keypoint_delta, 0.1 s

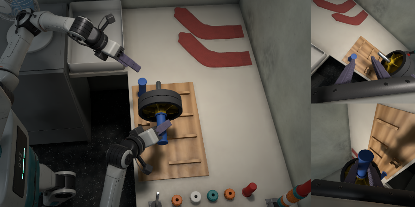R 60 1081 510, 54 55 65, -69 73 -4, 31. L -60 1034 735, 59 81 3, 64 -44 -63, 58. Base. Camera 1303, 3 87 49, 100 -3 0

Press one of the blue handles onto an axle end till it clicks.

R504505490476519505518474507 L498538472499508548493481557 B500500500
